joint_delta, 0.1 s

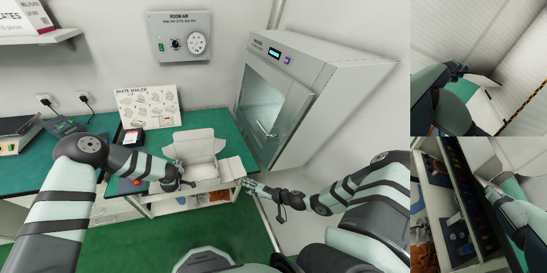R joints 114 59 -14 118 -40 7 -105, 351 -305 799, 14 11 -98, 79 59 18, 25, tips 47 87 63, 22 121 81, 3 128 85, -15 121 82. L joints 106 6 42 109 44 40 4, 493 52 848, 10 0 -100, -99 7 -10, 81, tips 13 31 89, 17 -110 90, 2 -111 91, -10 -111 88. Torso joints 757. Base. Camera 130 -18 1493, 69 -12 -71, -17 -99 0

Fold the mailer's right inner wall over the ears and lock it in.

R335570642415453445457499i500500500m500500500r500500500 L500505495490483472483500t499499501i500501500m500508505r500500500 T498 B500500500
